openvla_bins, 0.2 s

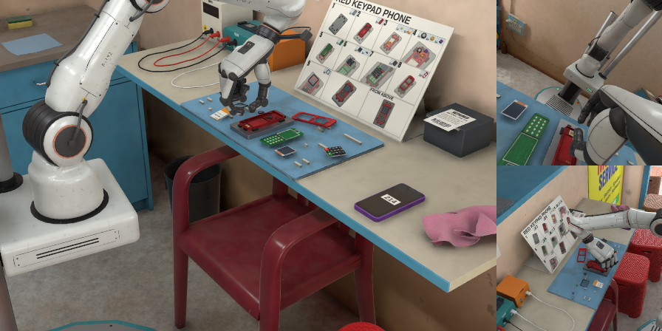R -5 -131 1723, 2 91 42, -87 22 -44, 2, tips 24 49 154, 25 84 157, 9 62 105, -14 57 93, -30 56 84. Base. Camera 791, -2 -87 -49

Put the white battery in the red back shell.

123 123 132 131 126 124 30 128 119 128 127 137 127 128 128 128 128 128 128 128 128 128 128 128 128
